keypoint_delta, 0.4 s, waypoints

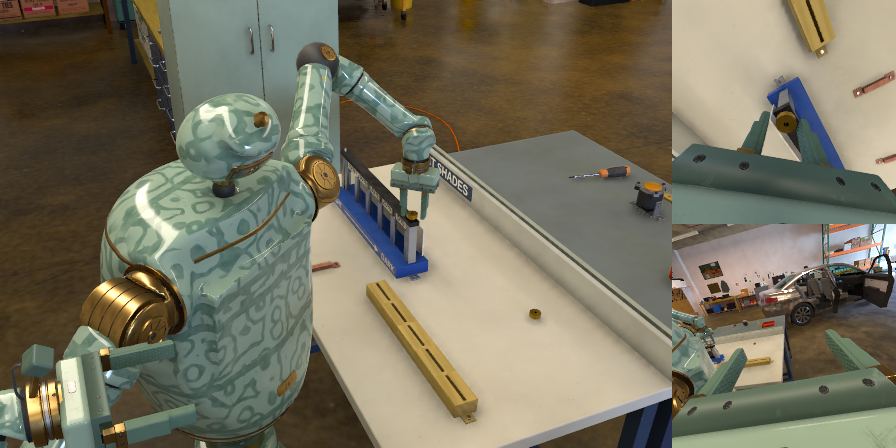R -195 547 575, 92 7 39, 39 -3 -92, 110. L 180 842 1473, 1 100 1, -93 0 38, 39. Base. Camera 1025, -1 51 86, 100 2 0

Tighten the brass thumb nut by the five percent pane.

R501500500500500500500501500 L502500501510501506492501492 B500500500
